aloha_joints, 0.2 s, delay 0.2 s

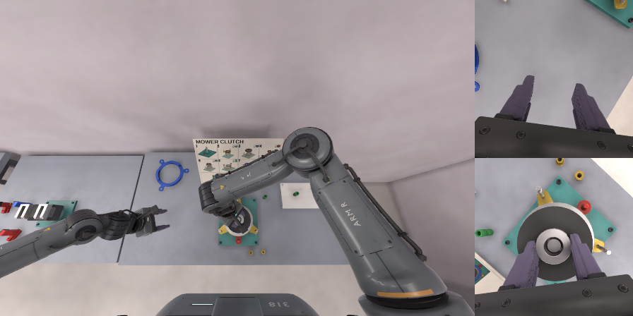R joints 83 -10 -124 98 -70 5 146, 243 -1 156, -20 -27 -94, -79 61 0, 46. L joints 81 89 -132 128 -31 -14 -138, 242 320 159, 12 -33 -94, -94 -34 0, 55. Torso joints 640. Base. Head 0 67. Camera 218 0 899, 39 0 -92, 0 -100 0
[1.411, 1.548, -2.301, 2.238, -0.534, -0.253, -2.416, 0.59, 1.456, -0.182, -2.156, 1.712, -1.220, 0.094, 2.548, 0.49, 0.640, 0.000, 0.000, 0.000, -0.001, 1.169]

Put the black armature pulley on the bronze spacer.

[1.411, 1.546, -2.301, 2.238, -0.534, -0.252, -2.415, 0.59, 1.427, -0.198, -2.182, 1.661, -1.209, 0.098, 2.520, 0.39, 0.640, 0.000, 0.000, 0.000, -0.002, 1.169]
